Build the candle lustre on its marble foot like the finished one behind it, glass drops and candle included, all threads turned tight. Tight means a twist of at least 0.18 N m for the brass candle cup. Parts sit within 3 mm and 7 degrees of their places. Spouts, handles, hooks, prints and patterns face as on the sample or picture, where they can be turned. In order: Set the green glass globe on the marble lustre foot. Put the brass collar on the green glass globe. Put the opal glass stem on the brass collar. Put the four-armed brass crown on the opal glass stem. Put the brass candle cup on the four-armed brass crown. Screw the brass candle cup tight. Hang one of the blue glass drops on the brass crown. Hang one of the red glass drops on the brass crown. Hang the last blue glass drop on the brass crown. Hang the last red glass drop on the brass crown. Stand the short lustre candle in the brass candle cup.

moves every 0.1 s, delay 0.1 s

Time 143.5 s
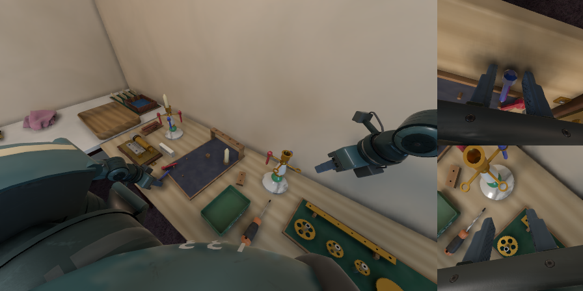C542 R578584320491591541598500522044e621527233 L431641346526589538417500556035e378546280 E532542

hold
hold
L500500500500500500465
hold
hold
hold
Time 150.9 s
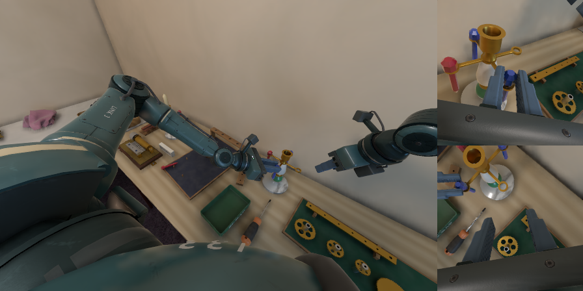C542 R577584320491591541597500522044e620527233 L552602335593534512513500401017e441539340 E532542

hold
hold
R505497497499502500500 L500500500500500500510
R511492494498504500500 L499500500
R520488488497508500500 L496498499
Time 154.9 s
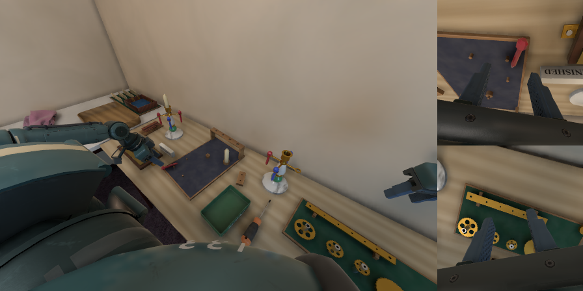C542 R613585298506597525598500479044e627527211 L433621361537590523447500585051e380541288 E532542

L494505502
hold
L500500500500500500500
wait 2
L501503500500500500484
L502507501
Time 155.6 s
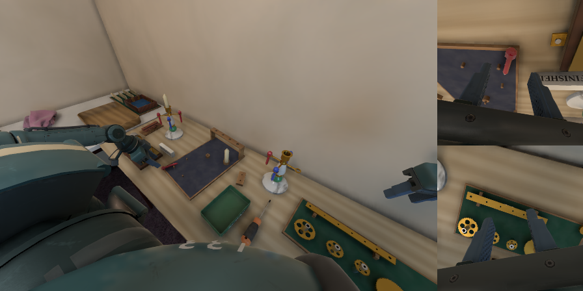C542 R613585298506597525598500479044e626527211 L430624362538590523449500586051e380542288 E532542

L503514501500499499500
L503518501
L504520502
L504519502
L503516502
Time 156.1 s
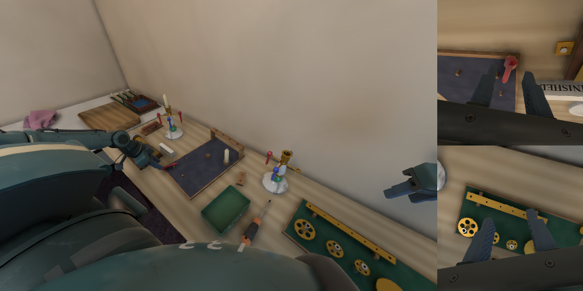C542 R613585298506597525598500479044e627527211 L431632363539589523448500585035e382542293 E532542

L502512501
L502508501e504498510
L501504501e502495506
L500502500
hold
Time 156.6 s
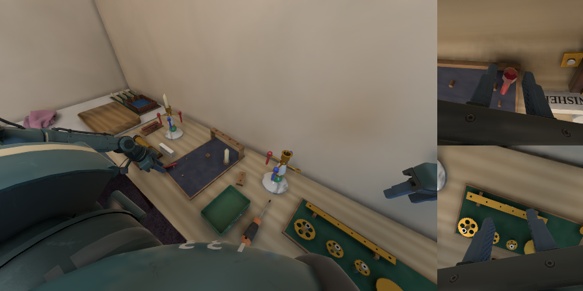C542 R613585298506597525598500479044e626527211 L432638363539589523448500585035e384541299 E532542

hold
L500500500500500500465
hold
hold
hold
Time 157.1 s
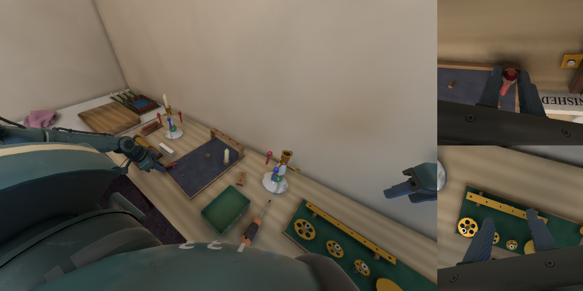C542 R613585298506597525598500479044e627527211 L432638363539589523448500585018e384541299 E532542

hold
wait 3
L500495500
L502489499500501500500
L508481496499505502500
L514475492497511506500
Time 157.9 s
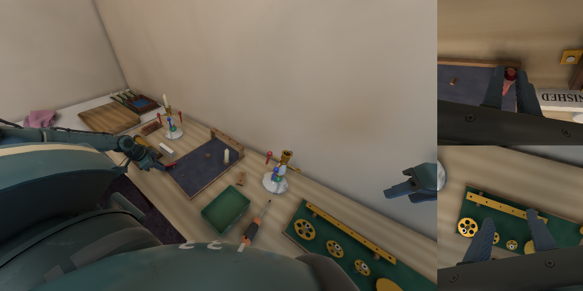C542 R613585298506597525598500479044e627527211 L433636363539589523448500586017e384540298 E532542

L524472487496517511500
L532472483495522514500
L537473481495525516500
L539475481496527517500
L541476480499527518500
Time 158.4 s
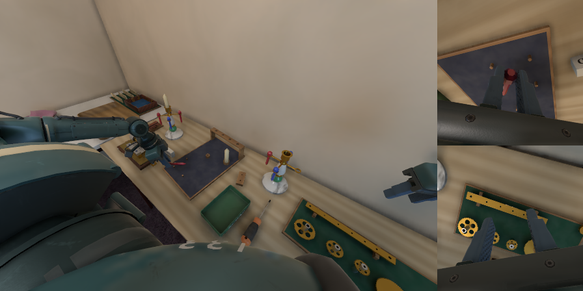C542 R613585298506597525598500479044e627527211 L447621356524597506480499598017e386540301 E532542

L542477481500527518500
L543479481502527518500e536497542
Re500498499 L544480482504527517500e544493543
L544481482505527516500
L543481483506526516500
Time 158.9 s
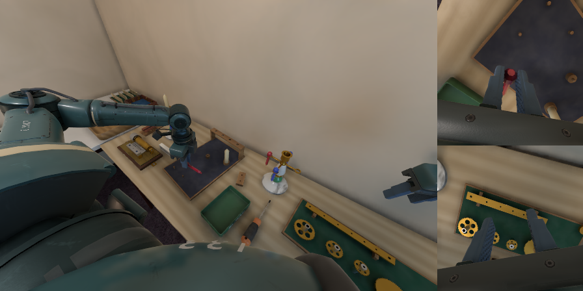C542 R613585298506597525598500479044e627527211 L469610345492600504531499595017e403539322 E532542

L543482484508525515500
L543483486510525513500
L544484486511525511500e566487519
L544484486511525511500
L545485485512525510500e567480506
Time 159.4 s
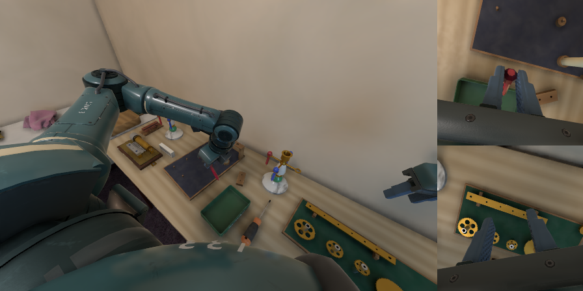C542 R613585298506597525598500479044e626527211 L493599337473592529572499570017e436533339 E532542

L546485486513524508500e571469496
L545486487514524507500e566467489
L545486486514524505500e561475483
L546488485514523504500e557476478
L546488486514522503500e552480475
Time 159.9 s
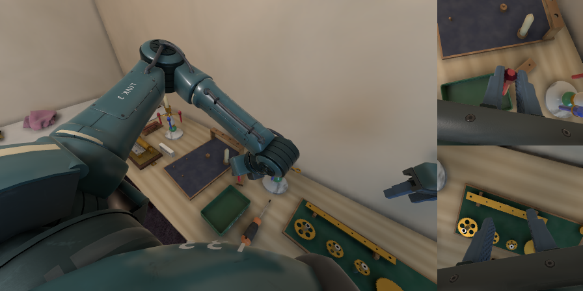C542 R613585298506597525598500479044e626527211 L517591330480576562595499531017e472520336 E532542

L546489486514523502500e543486476
L546489485514523500500
L545491485513520499500
L544493484511517499500
L541496485507511499500
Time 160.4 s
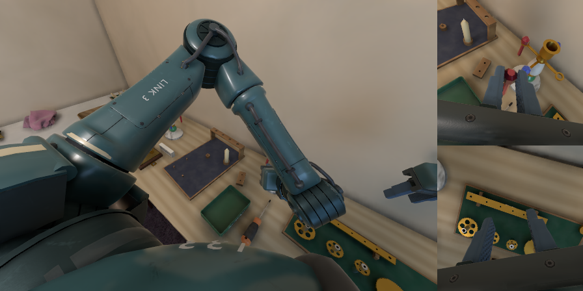C542 R613585298506597525598500479044e626527211 L542586322508557582600500491017e496513323 E532542

L535498486504506499500
L525499490
L516500493
L508500496500501500500
hold
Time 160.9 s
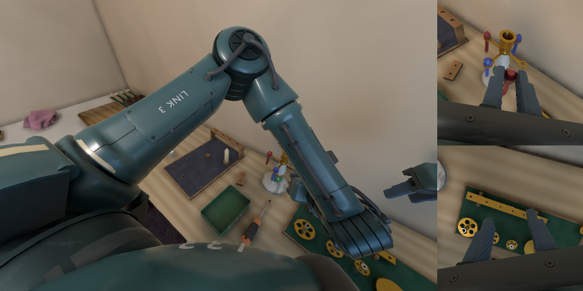C542 R613585298506597525598500479044e626527211 L559585315518550585598500479017e507515315 E532542

hold
hold
hold
L502500504
L504500508
L507501513
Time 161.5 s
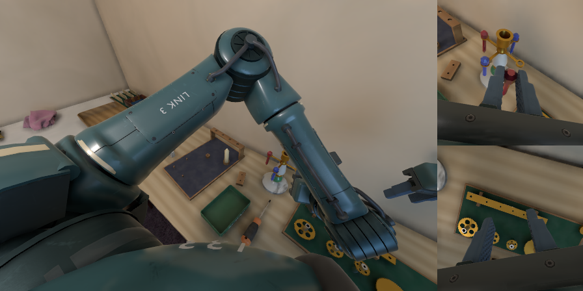C542 R613585298506597525598500479044e626527211 L559585316518550585598500479017e506515315 E532542

L510501517
L512501519
L513501520
L513501521
L512501521
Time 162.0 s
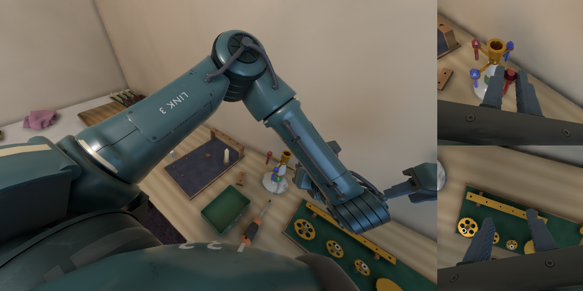C542 R613585298506597525598500479044e626527211 L565585325518550585598500479017e505516317 E532542

L512501520e499501501
L512501519
L509502514
L505504509
L503506505
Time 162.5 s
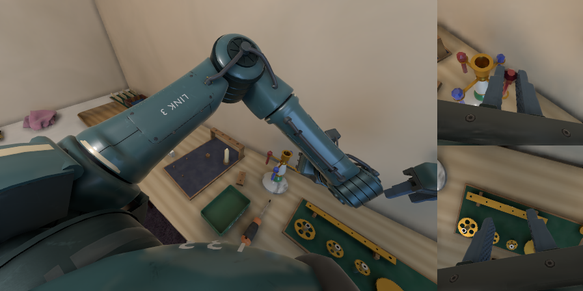C542 R613585298506597525598500479044e626527211 L571586335518550585598500479017e504518318 E532542

L501508501
L500510500
L500512500
L500514500e503515502
L500516499e501521505
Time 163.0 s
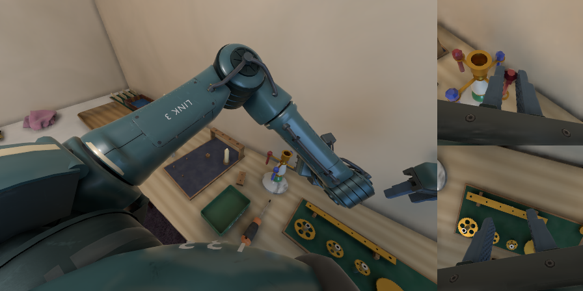C542 R613585298506597525598500479044e626527211 L571590336518550585598500479017e506521318 E532542

L500520500
L500523500
L500522500e502520501
L500518500e498521504
L500511500e498514503
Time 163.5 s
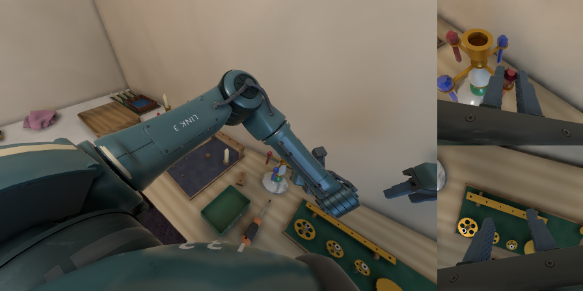C542 R613585298506597525598500479044e626527211 L571601336518550585598500479017e507532319 E532542

L500505500e498507502
Le500501500
hold
L500501500
hold
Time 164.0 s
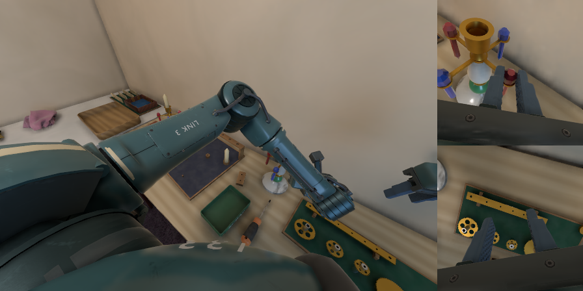C542 R613585298506597525598500479044e626527211 L572604336519550585598500479017e506536320 E532542

L499501500500500500510
hold
hold
hold
L500499499
L500496496
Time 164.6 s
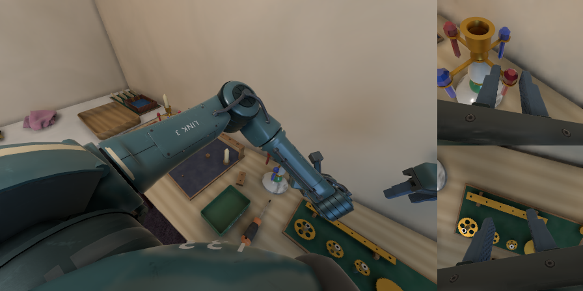C542 R613585298506597525598500479044e626527211 L571604336519550585598500479027e506536320 E532542

L498492493
L493485489498502501500
L487478490496505501500
L477474499494509502500
L467475510491513503526
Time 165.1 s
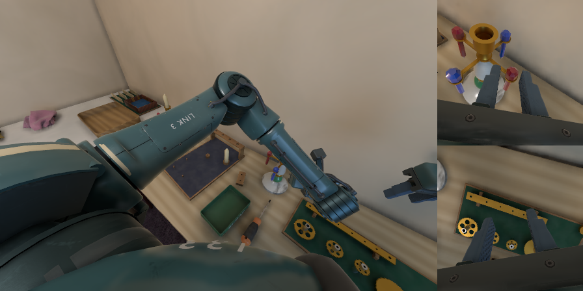C542 R613585298506597525598500479044e626527211 L568598332521552582597500475027e503530322 E532542

L460482521489516504500
L457490527489518505500
L455497531489518506500
L454502532490517507500
L455507533490517507500e424501504
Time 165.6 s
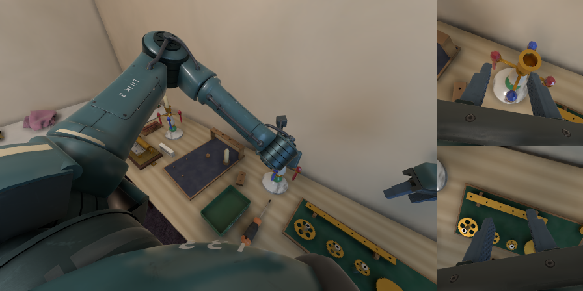C542 R613585298506597525598500479044e626527211 L547590343538569562585500448053e467517336 E532542

L456512534490517508500e427513500
L456516534491518509500e436521496
L457520534492518509500e448522493
L459524532493517509500e462523493
L462528530493517510500e479520496
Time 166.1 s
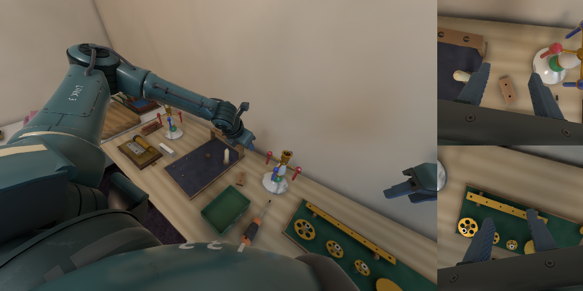C542 R613585298506597525598500479044e627527211 L522598362543584533562499422053e427526335 E532542

L468532526495514509500
L475531520497510506500
L484525512498506503500
L491516507
L497507503
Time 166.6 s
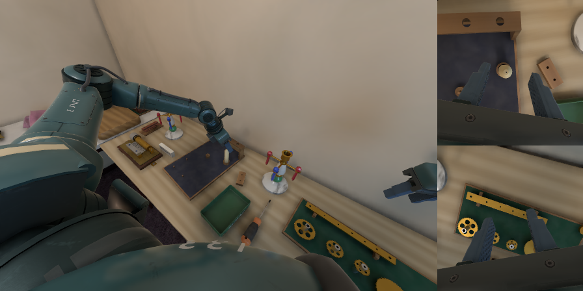C542 R613585298506597525598500479044e626527211 L508612373538590519547499412053e424532335 E532542

L499502501
hold
hold
L501503500501500501484
L502506500
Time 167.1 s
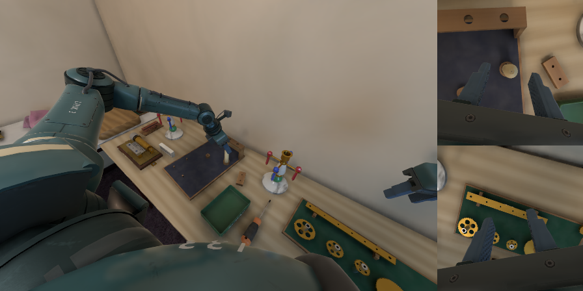C542 R613585298506597525598500479044e626527211 L507614374538590519547499412053e424533335 E532542

L502512500500500501500
L503517501501500501500
L504519501501500501500
L504519501
L503516501e509505503
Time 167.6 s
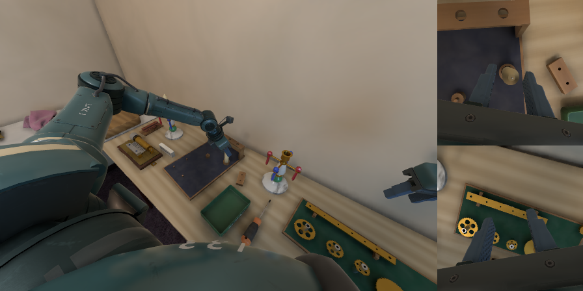C542 R613585298506597525598500479044e626527211 L509622374536591520547501412037e428535336 E532542

L502512500e507501502
L501507501
L501504501
hold
hold
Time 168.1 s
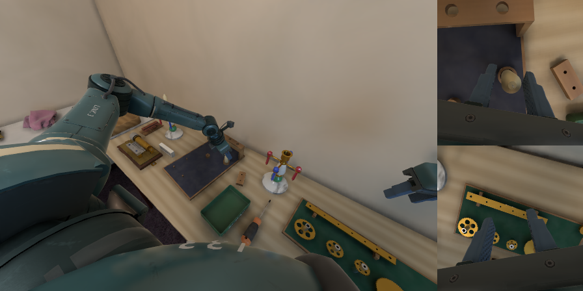C542 R613585298506597525598500479044e626527211 L510627375536591520547501412037e431537338 E532542

hold
L500500500500500500463
hold
hold
hold
hold
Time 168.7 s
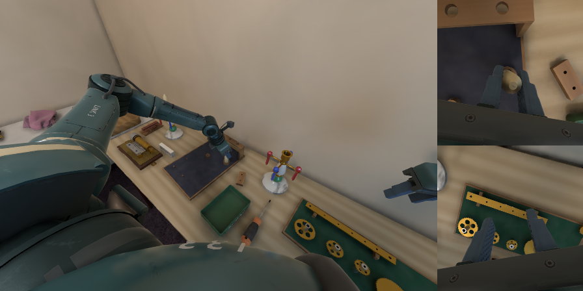C542 R613585298506597525598500479044e626527211 L510627375537591520547501412020e431537338 E532542

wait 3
L500497500
L500494500
L500488500
L502483499
L505476496
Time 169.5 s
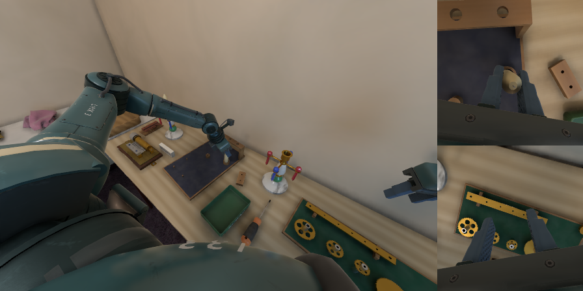C542 R613585298506597525598500479044e626527211 L510623375537591520547501412019e430536337 E532542

L510469494
L516463490
L521460487e507480500
L526461484
L529463482
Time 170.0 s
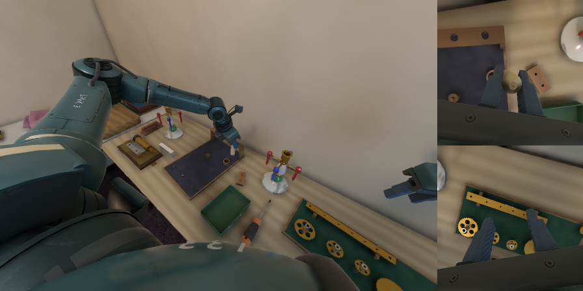C542 R613585298506597525598500479044e626527211 L518605370537591521547501412019e430529337 E532542

L532465481
L533467480
L535471478e527482501
L537474477499500499500e530482500
L539477476e532485499
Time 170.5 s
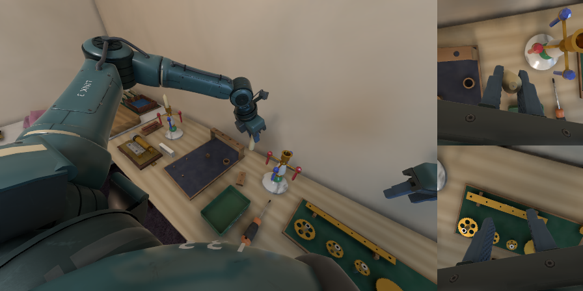C542 R613585298506597525598500479044e626527211 L535587358536591520547501411019e442520337 E532542

L538481476e534488498
L536487477e534491497
L532491480e531493496
L524495485
L514498491
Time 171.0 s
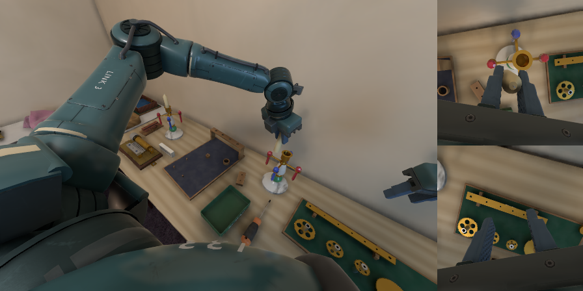C542 R613585298506597525598500479044e626527211 L554579346537591520547500411019e459513336 E532542

L506500496500500499500
hold
hold
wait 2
L503501501
L507502501
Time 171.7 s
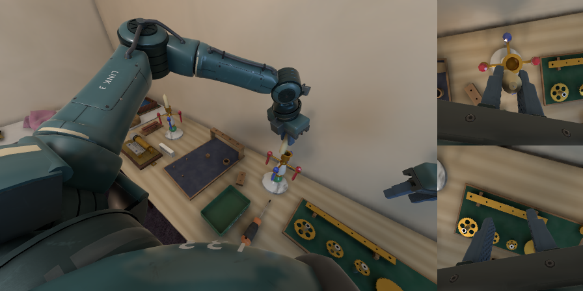C542 R613585298506597525598500479044e626527211 L557579345537591520547500412019e463513336 E532542

L511503502
L513503502
L510504501
L506506500
L503507501
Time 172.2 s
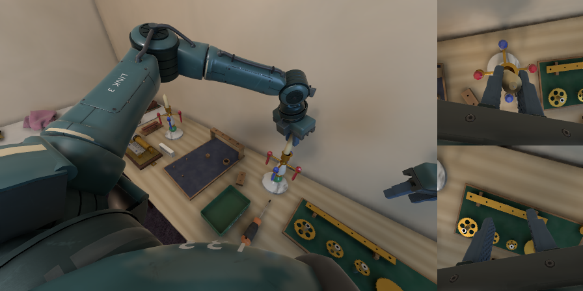C542 R613585298506597525598500479044e626527211 L562581346537591520547500412019e468515335 E532542

L501508501
L500509500
L499511500
L499512500
L499514500
